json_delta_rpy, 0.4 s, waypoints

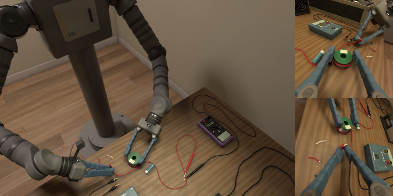R 597 -226 29, 38 68 -63, 85 1 52, 4. L 618 -116 38, 32 -88 -34, -94 -34 0, 52. Camera 924 -290 798, -51 42 -75, 64 77 -1

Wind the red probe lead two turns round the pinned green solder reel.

{"right": {"position": {"x": -6.8, "y": 1.9, "z": -4.0}, "rotation": {"roll": 9.8, "pitch": 23.1, "yaw": -18.9}, "grip": 0.00}, "left": {"position": {"x": 0.0, "y": -0.1, "z": -0.2}, "grip": 0.41}}
